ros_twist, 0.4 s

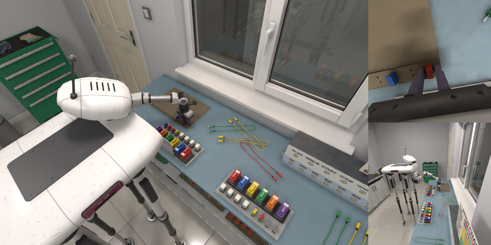R 656 145 34, 1 -1 -100, -1 -100 1, 26. Base. Camera 6 -587 1127, 43 51 -75, 67 -73 -10

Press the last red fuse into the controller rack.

twist: {linear: {x: 0.000, y: 0.000, z: 0.000}, angular: {x: 0.00, y: 0.00, z: 0.00}}
gripper: {position: 0.000}
cmd_vel: {linear: {x: 0.000, y: 0.000}, angular: {z: 0.000}}
